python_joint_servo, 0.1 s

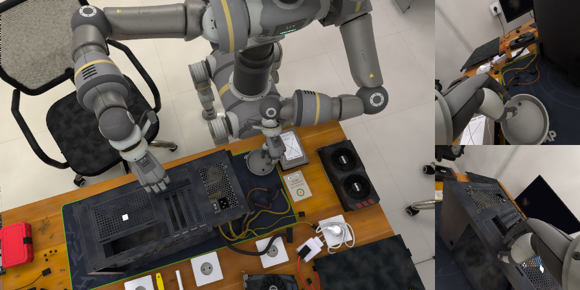R joints 65 105 -40 108 111 -57 -15, 505 -463 335, 0 0 -100, 94 34 0, 16, tips 13 25 105, 18 55 105, 3 54 105, -10 54 102, -23 57 92. L joints 82 8 -103 113 -161 97 -54, 471 -121 67, 8 -25 -96, -98 -22 -3, 8, tips 12 -25 104, 13 -54 105, 5 -37 62, -8 -34 56, -18 -33 50. Torso joints 197. Camera 772 -388 1163, -34 11 -93, 30 95 0
right.servo_j([1.127, 1.841, -0.693, 1.884, 1.939, -1.001, -0.258])
right.gripper.move(0.016)
right.move_thumb(0.013, 0.025, 0.105)
right.move_index(0.018, 0.055, 0.105)
right.move_middle(0.003, 0.054, 0.105)
right.move_ring(-0.010, 0.054, 0.102)
right.move_little(-0.023, 0.057, 0.092)
left.servo_j([1.423, 0.132, -1.794, 1.980, -2.815, 1.687, -0.940])
left.gripper.move(0.008)
left.move_thumb(0.012, -0.025, 0.104)
left.move_index(0.013, -0.054, 0.105)
left.move_middle(0.005, -0.037, 0.062)
left.move_ring(-0.008, -0.034, 0.056)
left.move_little(-0.018, -0.033, 0.050)
torso.move(0.197)

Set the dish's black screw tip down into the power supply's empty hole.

right.servo_j([1.129, 1.845, -0.704, 1.887, 1.944, -0.991, -0.263])
right.gripper.move(0.018)
right.move_thumb(0.013, 0.024, 0.104)
left.servo_j([1.467, 0.053, -1.831, 1.931, -2.723, 1.781, -0.759])
left.move_thumb(0.012, -0.024, 0.104)
left.move_index(0.012, -0.054, 0.105)
left.move_middle(0.005, -0.036, 0.062)
left.move_ring(-0.009, -0.034, 0.055)
torso.move(0.196)
